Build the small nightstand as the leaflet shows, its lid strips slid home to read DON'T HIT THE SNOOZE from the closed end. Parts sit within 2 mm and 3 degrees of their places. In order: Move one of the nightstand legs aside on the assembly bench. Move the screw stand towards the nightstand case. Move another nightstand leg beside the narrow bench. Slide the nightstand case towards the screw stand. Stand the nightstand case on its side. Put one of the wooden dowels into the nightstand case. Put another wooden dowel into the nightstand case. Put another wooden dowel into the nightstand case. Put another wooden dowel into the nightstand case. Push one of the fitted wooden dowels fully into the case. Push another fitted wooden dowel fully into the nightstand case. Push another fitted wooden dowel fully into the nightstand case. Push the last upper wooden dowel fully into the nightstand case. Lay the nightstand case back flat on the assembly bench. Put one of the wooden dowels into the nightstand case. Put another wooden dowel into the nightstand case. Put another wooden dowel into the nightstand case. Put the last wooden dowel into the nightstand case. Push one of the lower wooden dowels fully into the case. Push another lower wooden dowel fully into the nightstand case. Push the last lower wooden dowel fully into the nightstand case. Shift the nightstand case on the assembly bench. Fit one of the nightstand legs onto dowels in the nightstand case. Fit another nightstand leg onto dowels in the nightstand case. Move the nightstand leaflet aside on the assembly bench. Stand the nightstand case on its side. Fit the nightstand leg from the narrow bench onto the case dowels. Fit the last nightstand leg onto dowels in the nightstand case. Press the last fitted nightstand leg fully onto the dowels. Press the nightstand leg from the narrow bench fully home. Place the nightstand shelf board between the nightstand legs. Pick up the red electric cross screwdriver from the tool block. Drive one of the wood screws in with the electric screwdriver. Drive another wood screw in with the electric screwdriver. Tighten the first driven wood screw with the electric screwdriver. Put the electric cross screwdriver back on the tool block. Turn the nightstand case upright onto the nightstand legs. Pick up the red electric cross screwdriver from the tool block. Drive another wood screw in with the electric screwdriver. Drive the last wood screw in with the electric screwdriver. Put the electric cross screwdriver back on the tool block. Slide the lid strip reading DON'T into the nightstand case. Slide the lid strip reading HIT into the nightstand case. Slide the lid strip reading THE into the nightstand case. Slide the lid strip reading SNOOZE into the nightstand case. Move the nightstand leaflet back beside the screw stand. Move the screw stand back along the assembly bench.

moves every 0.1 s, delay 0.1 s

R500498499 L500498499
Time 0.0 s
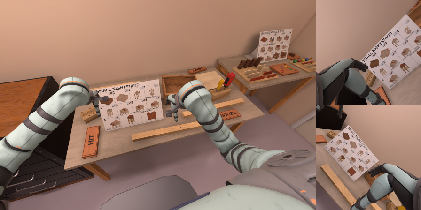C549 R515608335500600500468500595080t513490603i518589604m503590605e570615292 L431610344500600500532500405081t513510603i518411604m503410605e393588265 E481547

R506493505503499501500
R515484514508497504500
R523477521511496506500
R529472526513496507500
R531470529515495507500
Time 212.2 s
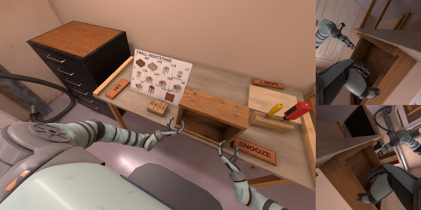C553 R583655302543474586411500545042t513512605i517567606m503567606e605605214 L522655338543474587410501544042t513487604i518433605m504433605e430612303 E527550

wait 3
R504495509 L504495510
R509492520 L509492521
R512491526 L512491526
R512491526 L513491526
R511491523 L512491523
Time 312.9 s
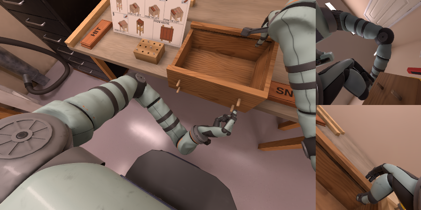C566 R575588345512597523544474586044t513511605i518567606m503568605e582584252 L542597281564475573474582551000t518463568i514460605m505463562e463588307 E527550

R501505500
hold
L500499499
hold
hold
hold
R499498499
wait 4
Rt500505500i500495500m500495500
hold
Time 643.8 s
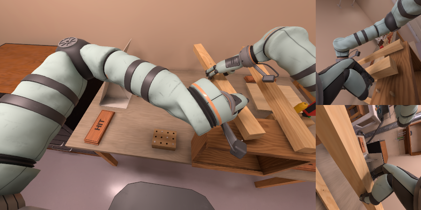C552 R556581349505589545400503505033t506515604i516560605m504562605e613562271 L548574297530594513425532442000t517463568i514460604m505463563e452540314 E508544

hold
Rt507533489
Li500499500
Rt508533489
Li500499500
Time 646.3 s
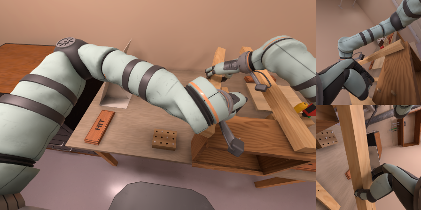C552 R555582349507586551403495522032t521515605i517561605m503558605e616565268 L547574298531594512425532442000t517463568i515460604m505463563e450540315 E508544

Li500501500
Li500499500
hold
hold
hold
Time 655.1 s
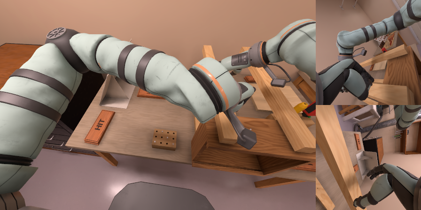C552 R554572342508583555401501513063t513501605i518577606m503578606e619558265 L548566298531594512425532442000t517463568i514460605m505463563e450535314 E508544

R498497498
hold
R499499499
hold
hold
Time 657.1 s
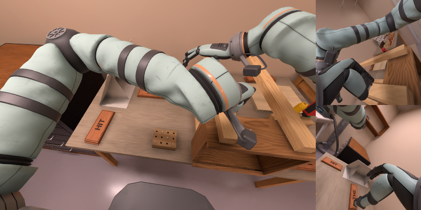C552 R527563332472595514424469557063t513501605i518577606m503578606e613553274 L548566298531594512425532442000t517463568i514460605m505463563e450535314 E508544

hold
hold
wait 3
R499499500
hold
hold
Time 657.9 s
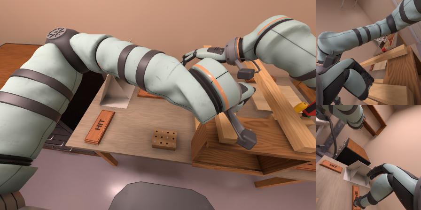C552 R525564332469594512426468559063t513501605i518577606m503578606e612554274 L548566298531594512425532442000t517463568i514460605m505463563e450535314 E508544

hold
B498497500
B491488500
B482475501
B474464502
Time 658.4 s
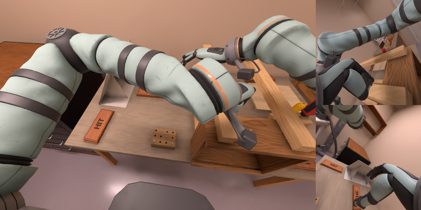C552 R525565331470595511425469559063t513501605i518577606m503578606e613554273 L548566297532594511425532442000t517463568i514460605m505463563e451534313 E508544

B470457502
B468456501
B471459501
B476467501
B484478501
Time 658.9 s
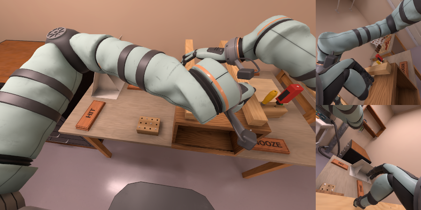C551 R525564333469594513426468559063t513501605i518577606m503578606e609555277 L547566298531594512425532442000t517463568i514460605m505463563e447535318 E508544

B494491500
hold
hold
hold
hold
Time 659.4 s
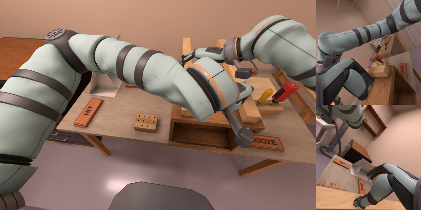C552 R525565332470595512426469559063t513501605i518577606m503578606e613554274 L547566298532594511425532442000t517463568i514460605m505463563e450535313 E508544

hold
hold
hold
hold
hold
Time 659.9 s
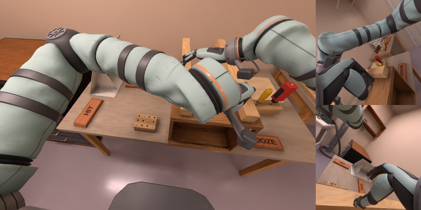C552 R525564332469594512426468559063t513501605i518577606m503578606e612554274 L548566298531594512425532442000t517463568i514460605m505463563e450535314 E508544

Ri500501500
Rt514506501i500508498m500503500
Rt537528495i501519495m500512500
Rt546550481i503534484m500534493
Rt531564466i504532480m501541485
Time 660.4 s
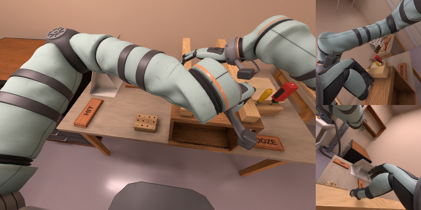C552 R525564332469594512426468559060t539516604i518591602m503587606e612554274 L548566298531594512425532442000t517463568i514460605m505463563e450535314 E508544

Rt499562462m501531484
Rt487540474m500514490
Rt484519488i501504495m500506494
Rt493503500i498495506m500498502
Rt496489508i492469521m499467516
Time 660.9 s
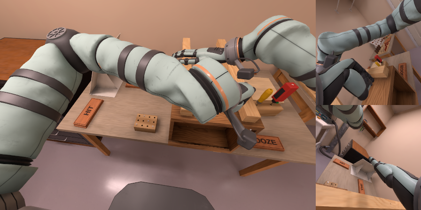C552 R525564332469594512426468559023t550586563i522618583m504625589e612554274 L548566298531594512425532442000t517463568i514460605m505463563e450535314 E508544

Rt491476512i492441524m500426505
Rt482466507i496434513m501422473
Rt474464497i499456502m502450458
Rt480474494i501476497
Rt489485497m501497488
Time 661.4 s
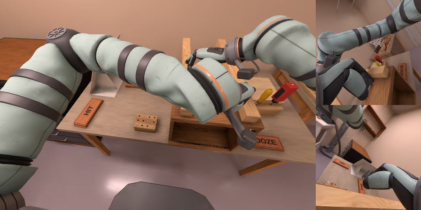C552 R525564332469594512426468559000t527548571i514548607m505538569e612554274 L548566298531594512425532442000t517463568i514460605m505463563e450535314 E508544

Rt495495498i500495499
R499498501t498498499i500496499
R501497513m500500499
R502495527t499499499
R503497534t499499499
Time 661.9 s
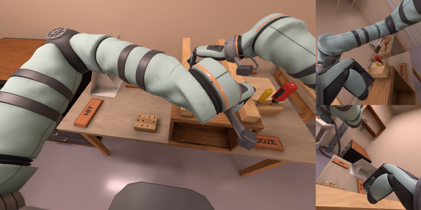C552 R526564338469594512426468559000t519538568i514541605m505537562e610555277 L548566298531594512425532442000t517463568i514460605m505463563e450535314 E508544

R504502529
R500508500t499500500
R497514471t499500500
R496519463
R496520470
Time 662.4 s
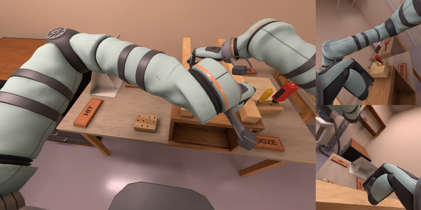C552 R526569337469594512426468559000t518537567i514540605m505537562e610557276 L548566297531594512425532442000t517463568i514460605m505463563e450535314 E508544

R497519484
R497518494
R498513498
hold
Lm500501499
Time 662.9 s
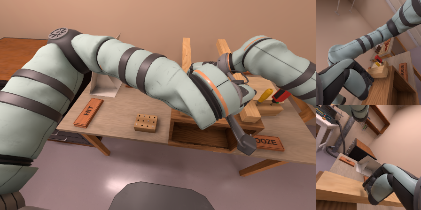C552 R525577332470595504423474559000t518537567i514540605m505537562e612560274 L548567297532594514425534443000t517463568i514460605m505463563e451535314 E508544

hold
R500500498
R500500499510504503500
R499500500512505503500
R499499499512505503500
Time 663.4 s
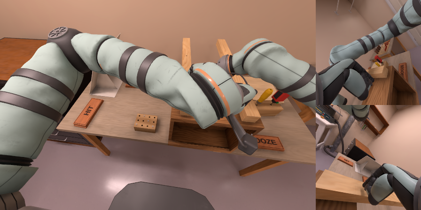C552 R525577332470595509425471559000t518537567i514540605m505537562e612561273 L548566297531594514425533443000t517463568i514460605m505464562e451534314 E508544

R500497498510504504500
Lm500499501
hold
hold
hold
hold
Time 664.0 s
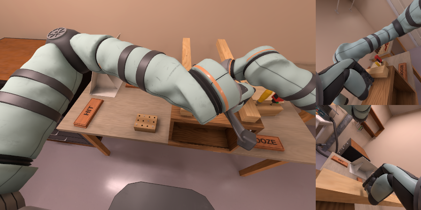C552 R526577333468593518428463559000t518537567i514540605m505537562e614564270 L548566297531594512425532442000t517463568i514460605m505464563e450535314 E508544

Lm499499499
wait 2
L491495486499503501500m500499499
L482493474498506502500
L468493477498508503500
R499498499 L455495490498510502500
L454500512498510500500m501501499
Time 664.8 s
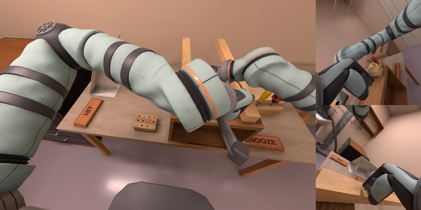C552 R525577333468593520429463560000t518537567i514540605m505537562e614564270 L540565290529595508420529448000t517463568i514460605m504462563e445532314 E508544

L459505530499509499500
L469508541500507499500m500501500
L480511545501506498500
L489515540502505498500
L495518532502503499500
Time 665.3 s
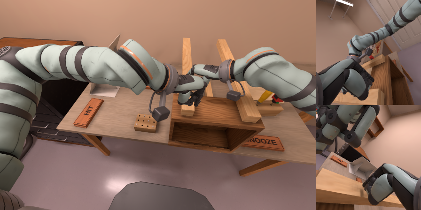C552 R526577333467592520429462559000t518537567i514540605m505537562e615564270 L522568306532595502413530460000t517463568i514460605m505463562e417544312 E508544

L498518517
L499516504501501500500
L500509499
hold
hold
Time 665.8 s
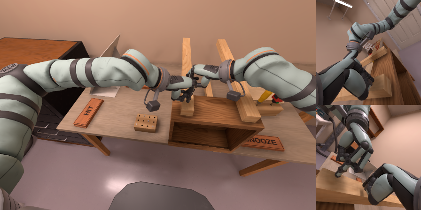C552 R526577333467592520429462559000t518537567i514540605m505537562e614564270 L521577315533594503412532464000t517463568i514460605m505463562e413552310 E508544

hold
hold
hold
L500499499
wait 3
L500498498
hold
L499499498
L499499498
hold
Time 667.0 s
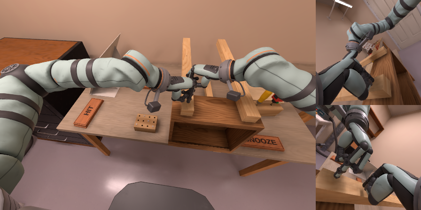C552 R526577333467592520429462559000t518537567i514540605m505537562e614564270 L521577315533594503412532464000t517463568i514460605m505463562e413553311 E508544

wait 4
R499501499499500500500 L499501499
R499506498496498499500 L499506498
R499509498495498499500 L500509498
R499509499 L500510499
R499511499 L499512499
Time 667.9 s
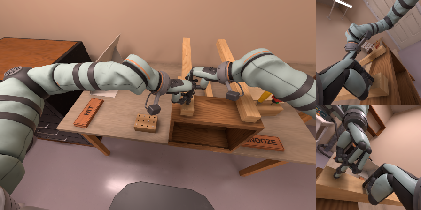C552 R526580333468593515427465559000t518537567i514540605m505537562e614565271 L521579315534594503412532464000t517463568i514460605m505463562e413554311 E508544

R499514499 L500515499
R500514500 L501514500
R500515502 L502514501
R501515502 L503514500
R502515501 L503515500499500501500
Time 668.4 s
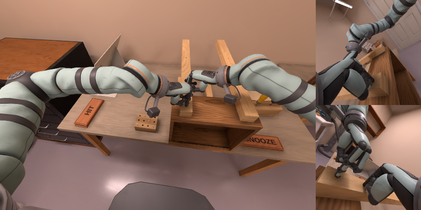C551 R526583333467593515427464559000t518537567i514542605m505537562e615567271 L521582316534594504413533464000t517463568i515461604m505463562e413558311 E508544

R502517502 L504516499
R503517503 L505516499i500498501
R503518503i501496499 L505517500
R502519504498500498500 L505518502i500499500
Ri501493498 Li500499501
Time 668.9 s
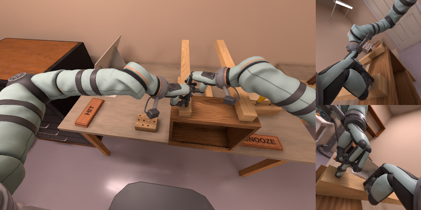C551 R526583334466593516428463559000t518537567i514545606m505537562e615568272 L521583316535594504413534464000t517463568i514459605m505463562e413559312 E508544

L504517503i500498501
Ri501492497
R502518504i501491497 L505517503i500501500
Ri502490497
R502518505i502490497 L505516503
Ri502489496
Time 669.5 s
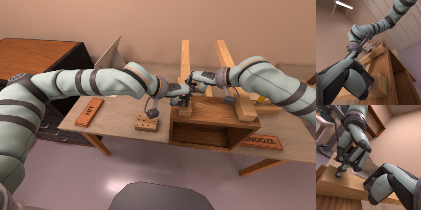C551 R526583334466593516428463558000t518537567i514545606m505537562e615568272 L521583316535593504413534464000t517463568i514459605m505463562e413559312 E508544

Ri502487495
Ri502486495
Ri502488495 Li500501499
Ri502486495 Li500502499
R503514504 L505513503
R503509503 L505507503
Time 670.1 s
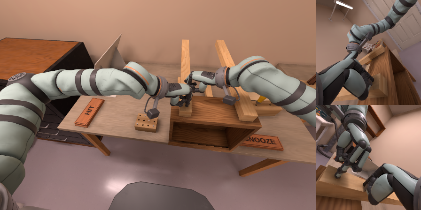C551 R526583334466593516428464558000t518537567i514543605m505537562e615568272 L521583316536593504413535465000t517463568i514458605m505463562e413559312 E508544

R504499503i503487495 L505497503i501503499
R505485502 L505484502i500499500
R513476498i502489495 L512474498i500501500
R526474491i499500500 L526474492i500500501
R538480488501500499500i499504502 L538482489501500499500
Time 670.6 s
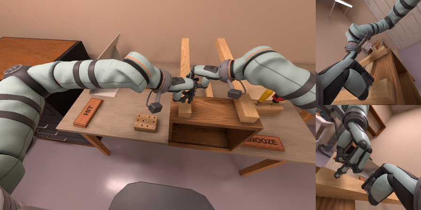C552 R527577332468594514427466559000t518537567i516533602m505537562e615562269 L523576314534594502412532464000t517463568i515459604m505464562e415552310 E508544

R545490490i499506503 L545490489
R548496492 L547496492
R548497494499500499500 L548498493500500499500
R547497493i499502501 L547498492
R546497492 L546497491
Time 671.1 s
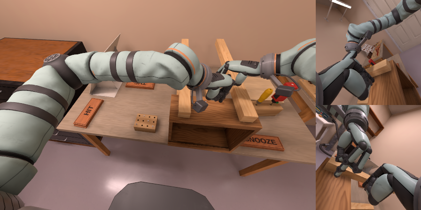C552 R551572328469594515427466559000t518537567i515539604m505537562e626557253 L547571310534594503412533464000t517463568i515461604m505464562e439549316 E508544

R541500492500499499500 L542500491
R534506493 L534506493500500498500
R523511496500500499500 L522511496
R509514499 L509514499
R500511500 L500512500
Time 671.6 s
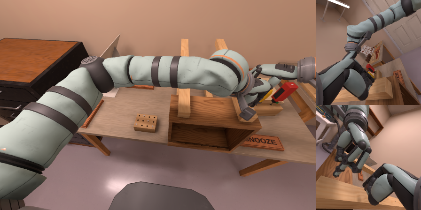C552 R572574325470594515426467559000t518537567i514540605m505537562e630555241 L567574307535594502413534464000t517463568i515461604m505464562e459551314 E508544

hold
R498500499
hold
hold
hold
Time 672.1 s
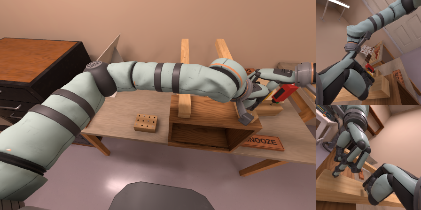C552 R573577325470594515426467559000t518537567i514540605m505537562e630557240 L568577307536593503413534464000t517463568i515461604m505464562e460553313 E508544

hold
R498499499 L497500500
hold
hold
hold
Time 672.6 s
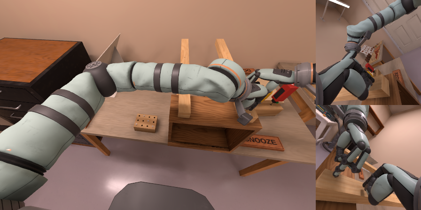C552 R573577325470594515426467559000t518537567i514540605m505537562e630557240 L568577307536593503413534464000t517463568i515461604m505464562e460553313 E508544

L499499500
R499498500 L499498501
L499498502
R498498500
hold
hold
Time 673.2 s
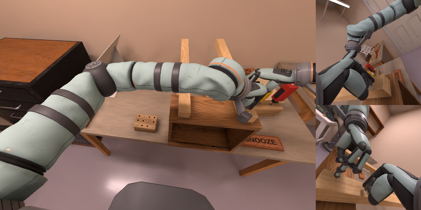C552 R573577325470594515426467559000t518537567i514540605m505537562e630557240 L568577308536593503413534464000t517463568i515461604m505464562e460553313 E508544

hold
hold
hold
L498498499
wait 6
R499501499 L499501498501499500500
R499506499 L499506498501498499500
R499509499 L499509499501498499500
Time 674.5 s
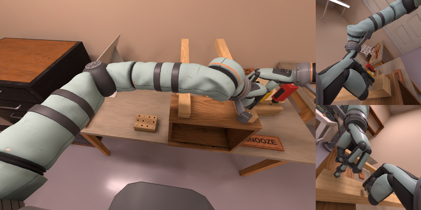C552 R573577325470594515426467559000t518537567i514540605m505537562e630557240 L568577308536593503413534464000t517463568i515461604m505464562e460553313 E508544

R499509499 L499510499
R499511499 L499511499
R499514500 L500514500i499498501
R499515500 L500514501i499500500
R498515501 L500514502
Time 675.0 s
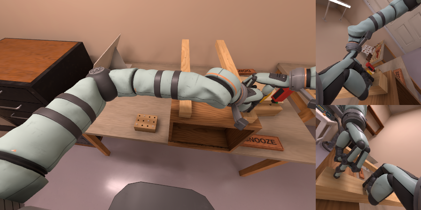C552 R573581326470594515426467559000t518537567i515540604m505537562e630560241 L568581308537593505414536463000t517463568i514458605m505464562e460558314 E508544

R498515501 L499514504i500504499
R498515502 L499515504
R497516502 L499516505
R497518502i500502501 L500516505
R497519501 L500517506
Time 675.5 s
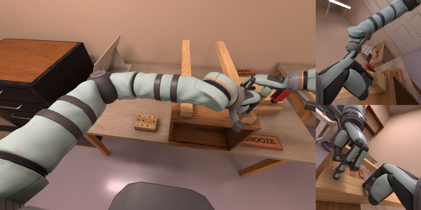C551 R574583327469594516426466559000t518537567i515539604m505537562e630561242 L568583308538592505415537463000t517463568i513453606m505464562e460560315 E508544

R497520502 L501518506i501508498
L501518506
Ri500502501 Li501510497
R496519502 L501517506
R496518502 Li502512496
